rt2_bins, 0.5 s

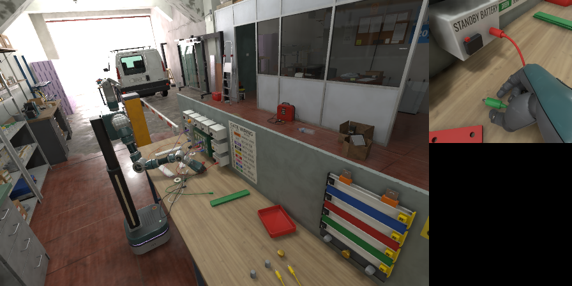R 523 -470 875, 55 22 -81, 34 -94 -3, 13, tips 15 27 124, 15 67 126, 7 43 74, -10 40 66, -21 39 59. Base. Camera 12 -1770 1763, 39 81 -44, 87 -48 -11

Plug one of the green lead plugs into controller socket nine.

0 128 128 128 128 128 128 252 128 133 128 129 120 128 128 128 128 128 128 128 128 128 128 128 128 128
